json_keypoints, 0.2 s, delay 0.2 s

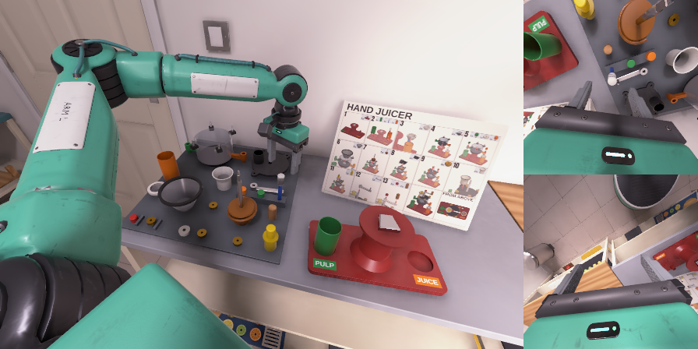R 360 -389 381, 0 0 -100, 0 100 0, 110. L 569 306 175, 0 0 -100, 14 99 0, 69. Base. Head 36 40. Camera 122 50 565, 62 45 -64, 59 -81 0
{"right": {"points": [360.6, -388.8, 501.0, 360.5, -453.6, 380.9, 360.3, -323.6, 381.1]}, "left": {"points": [569.3, 306.2, 294.9, 575.8, 350.1, 174.8, 563.0, 261.8, 175.0]}, "base": [0.0, 0.0, 0.000], "head": [0.630, 0.698]}

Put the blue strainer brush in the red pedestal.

{"right": {"points": [360.9, -389.0, 500.8, 360.7, -453.8, 380.7, 360.5, -323.8, 380.9]}, "left": {"points": [571.4, 309.4, 279.9, 577.6, 353.3, 159.9, 565.3, 265.0, 160.0]}, "head": [0.629, 0.698]}
